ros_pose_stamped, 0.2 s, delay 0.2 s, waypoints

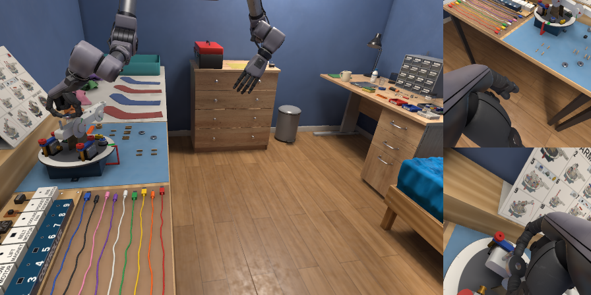R 453 -447 218, -4 4 -100, -37 -93 -2, 14, tips 15 25 109, 23 65 109, 5 44 67, -12 41 59, -27 38 54. L 180 211 269, -53 -26 -81, -77 55 32, 96, tips 15 12 123, 26 -105 124, 5 -106 125, -16 -106 122, -40 -102 103. Base. Camera 1364 -141 568, -86 20 -46, 20 98 5
right_pose: {position: {x: 0.4526, y: -0.4469, z: 0.2177}, orientation: {x: -0.982, y: 0.186, z: 0.022, w: 0.015}}
right_gripper: {position: 0.0140}
right_thumb: {thumb_x: 0.0150, thumb_y: 0.0252, thumb_z: 0.1086}
right_index: {index_x: 0.0225, index_y: 0.0647, index_z: 0.1092}
right_middle: {middle_x: 0.0050, middle_y: 0.0436, middle_z: 0.0671}
right_ring: {ring_x: -0.0115, ring_y: 0.0410, ring_z: 0.0594}
right_little: {little_x: -0.0273, little_y: 0.0383, little_z: 0.0541}
left_pose: {position: {x: 0.1803, y: 0.2108, z: 0.2687}, orientation: {x: 0.473, y: -0.825, z: -0.018, w: 0.309}}
left_gripper: {position: 0.0960}
left_thumb: {thumb_x: 0.0150, thumb_y: 0.0120, thumb_z: 0.1231}
left_index: {index_x: 0.0259, index_y: -0.1054, index_z: 0.1244}
left_middle: {middle_x: 0.0050, middle_y: -0.1062, middle_z: 0.1253}
left_ring: {ring_x: -0.0161, ring_y: -0.1063, ring_z: 0.1217}
left_little: {little_x: -0.0397, little_y: -0.1020, little_z: 0.1032}
base: {forward: 0.0000, left: 0.0000, turn_left: 0.000}

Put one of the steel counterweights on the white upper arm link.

right_pose: {position: {x: 0.4465, y: -0.4756, z: 0.2083}, orientation: {x: -0.984, y: 0.177, z: 0.012, w: 0.001}}
right_gripper: {position: 0.0105}
right_thumb: {thumb_x: 0.0154, thumb_y: 0.0262, thumb_z: 0.1089}
right_index: {index_x: 0.0225, index_y: 0.0626, index_z: 0.1086}
right_middle: {middle_x: 0.0050, middle_y: 0.0437, middle_z: 0.0670}
right_ring: {ring_x: -0.0114, ring_y: 0.0410, ring_z: 0.0593}
right_little: {little_x: -0.0271, little_y: 0.0384, little_z: 0.0540}
left_pose: {position: {x: 0.1804, y: 0.2112, z: 0.2682}, orientation: {x: 0.475, y: -0.823, z: -0.018, w: 0.310}}
base: {forward: -0.0006, left: -0.0003, turn_left: 0.001}
